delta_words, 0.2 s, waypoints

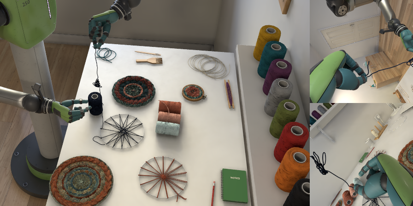R -228 1208 1105, 90 5 44, 44 0 -90, 11, tips 14 28 125, 15 66 126, 6 43 74, -10 40 66, -21 39 60. L -171 926 1145, -8 48 -88, 100 1 -9, 0, tips 15 -42 124, 17 -51 126, 7 -45 63, -10 -43 56, -22 -42 51. Camera 1408, 3 73 68, 100 -4 0

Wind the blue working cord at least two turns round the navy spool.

R right 0 open 1t500500500i500500500m500500501r500500500l500500500 L right 0 open 1t501489496i502511495m500501501r500500500l500500500
